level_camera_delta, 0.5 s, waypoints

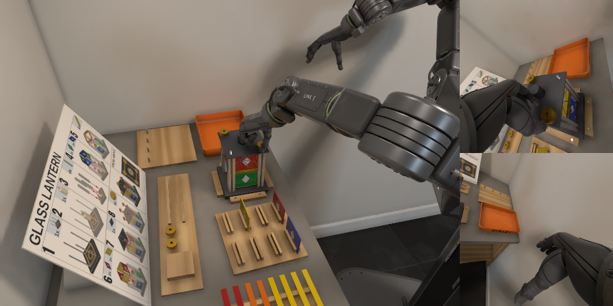R 281 445 961, 0 100 0, -85 0 53, 81, tips 13 -10 103, 18 89 104, 3 90 105, -11 90 102, -24 88 86. L 59 532 675, 0 100 0, 85 -1 -52, 17, tips 10 -18 104, 13 -59 105, 6 -37 63, -8 -34 55, -18 -33 50. Base. Camera 695, -1 64 77, 100 1 0

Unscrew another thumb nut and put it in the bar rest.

R502499500500500500500 L539499506501500500498t504498500i500501500m500500499r500500500l500501499 B500500500
